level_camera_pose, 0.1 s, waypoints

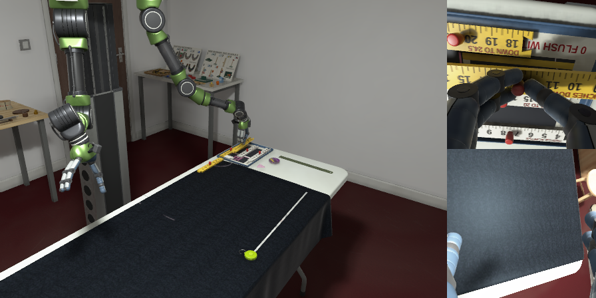R -429 593 1017, 15 79 -60, -51 -46 -73, 126, tips 0 -75 146, 12 74 147, -12 74 147. L 150 843 2071, 0 100 0, 57 0 82, 3, tips 0 11 145, 12 -7 146, -12 -12 147. Base. Camera 903, 1 40 92, 100 -3 0
R393648504515579440449454427126t500500500i500500500m500500500 L538711768500600500557500582003t500500500i500500500m500500500 B500500500

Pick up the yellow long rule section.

L538706768500600498558502582000t500495498i500502499m500506498
